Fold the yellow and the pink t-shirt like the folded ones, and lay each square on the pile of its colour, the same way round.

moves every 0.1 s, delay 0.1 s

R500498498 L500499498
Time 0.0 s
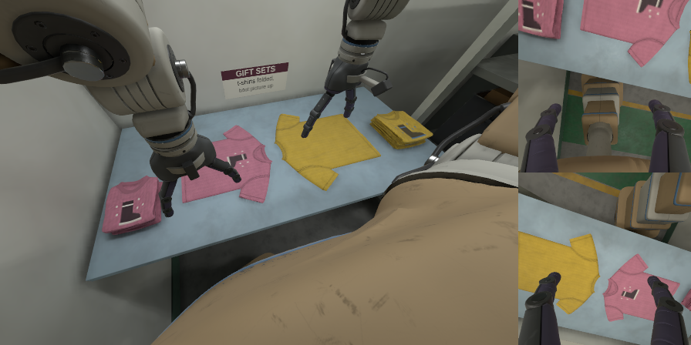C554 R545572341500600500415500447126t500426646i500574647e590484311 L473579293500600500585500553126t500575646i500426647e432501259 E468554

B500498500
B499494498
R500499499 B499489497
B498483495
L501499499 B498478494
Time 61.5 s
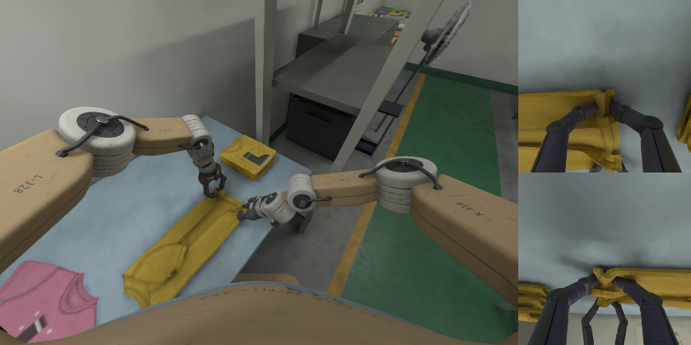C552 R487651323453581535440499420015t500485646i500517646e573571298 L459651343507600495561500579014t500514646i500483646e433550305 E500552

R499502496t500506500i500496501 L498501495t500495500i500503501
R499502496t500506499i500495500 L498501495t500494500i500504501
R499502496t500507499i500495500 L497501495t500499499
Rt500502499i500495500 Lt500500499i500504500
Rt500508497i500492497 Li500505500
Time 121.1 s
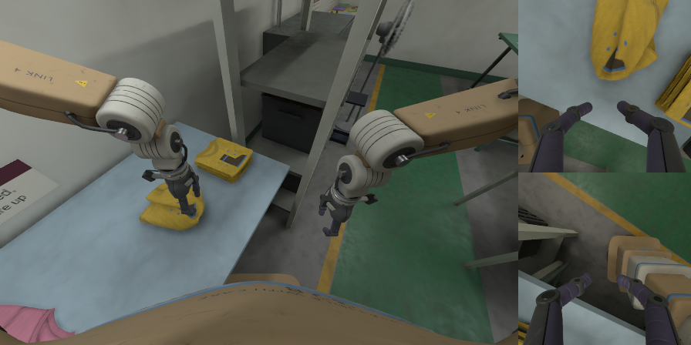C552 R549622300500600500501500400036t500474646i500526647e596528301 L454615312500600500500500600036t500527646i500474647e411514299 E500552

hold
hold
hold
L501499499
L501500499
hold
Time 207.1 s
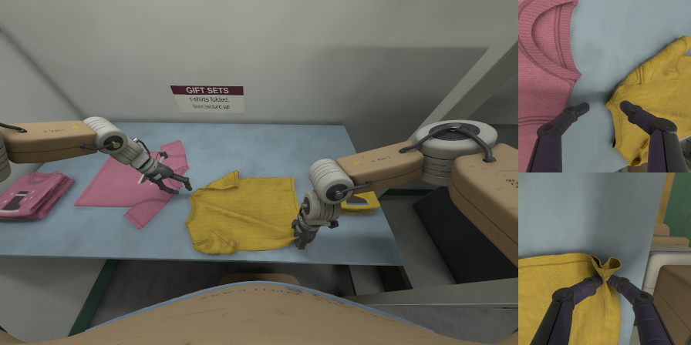C552 R533649296494600500498500400001t500491646i500509647e584554302 L427642340534594502594466505045t500531646i500470647e391545293 E500552

L501480494499493507500
L502484494498490506500
L504488493496487506500
L506490490495486507500
L509489489495486507500
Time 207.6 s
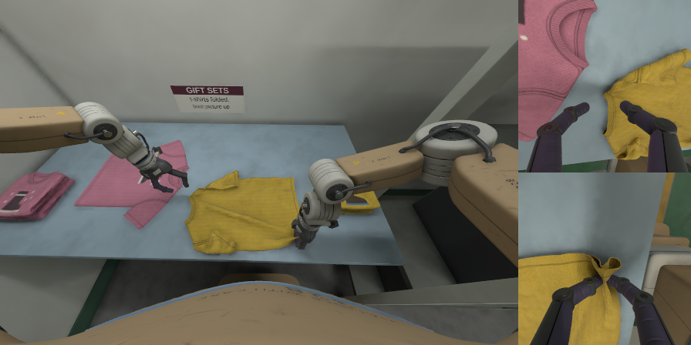C552 R533649296494600500498500400001t500491646i500509647e584554302 L427633336521598503594479527045t500531646i500470647e389537292 E500552

L511489488496485507500
L512491486496485507500
L515491484495485507500
L516491482495485507500
L519492481495485506500
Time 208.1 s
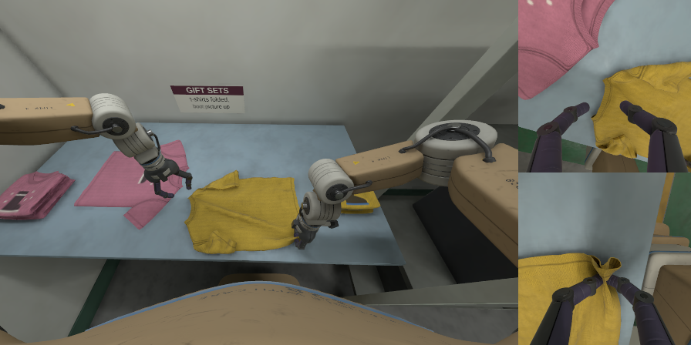C552 R533649296494600500498500400001t500491646i500509647e584554302 L432629330509600500586492550045t500531646i500470647e392535294 E500552

L521493479495485506500
L522494478495485507500e524495512
L523494478496485507500e527491512
L525495476496485507500e530489512
L526495474495485507500e532492511
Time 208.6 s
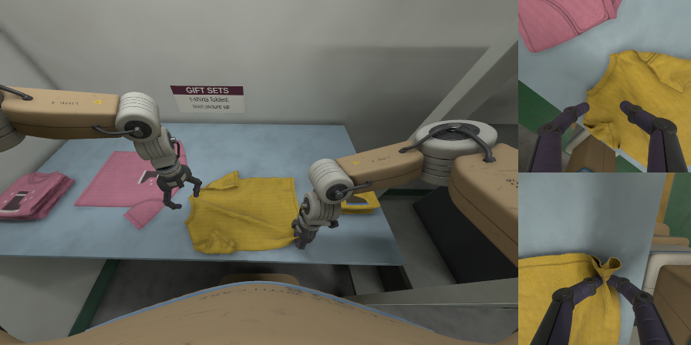C552 R533649296494600500498500400001t500491646i500509647e584554302 L443627319498600493569506572045t500531646i500470647e402533299 E500552

L527497473495485506500e533492510
L526497474495486506500e534495508
L518498483497491504500
hold
hold
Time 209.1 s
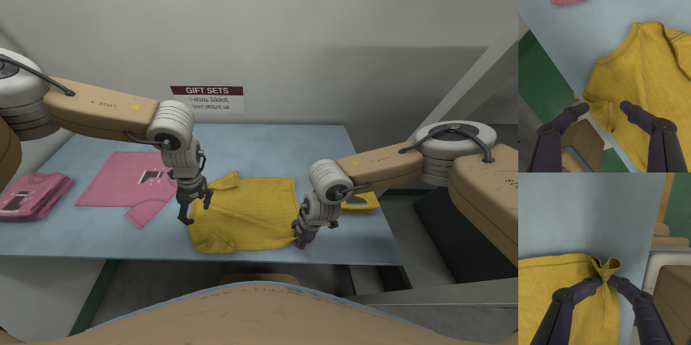C552 R533649296494600500498500400001t500491646i500509647e584555302 L454626308491598485551517584045t500531646i500470647e417529304 E500552

hold
hold
hold
L501499499
L501499500
L501499500
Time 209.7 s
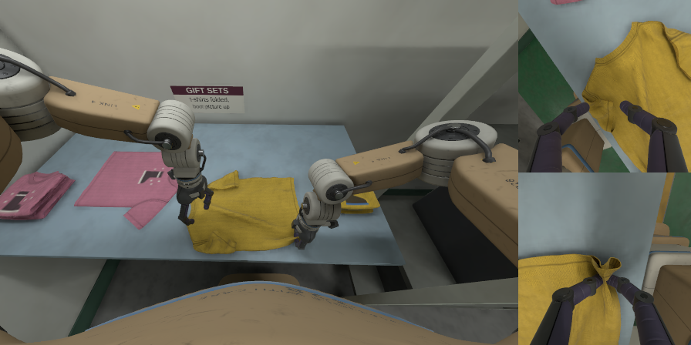C552 R533649296494600500498500400001t500491646i500509647e584554302 L455626308491598485551517584045t500531646i500470647e418529304 E500552

hold
hold
L509510490
L517521481501500499500
L520524479502500499500
L518523481502500499500
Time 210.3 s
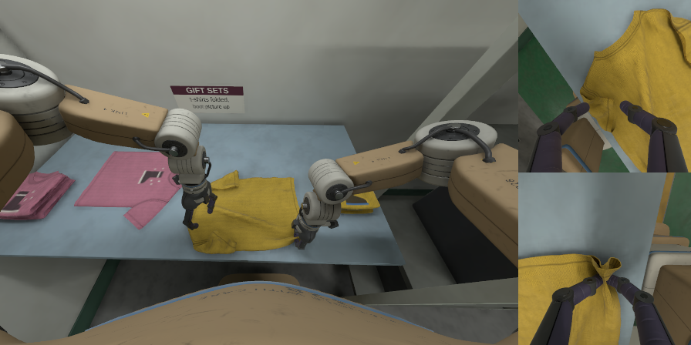C552 R533649296494600500498500400001t500491646i500509647e584554302 L459632304492599486551517584045t500531646i500470647e422535305 E500552

L512520486502500499500
L508518490
L504516495
L501514498
L500512499
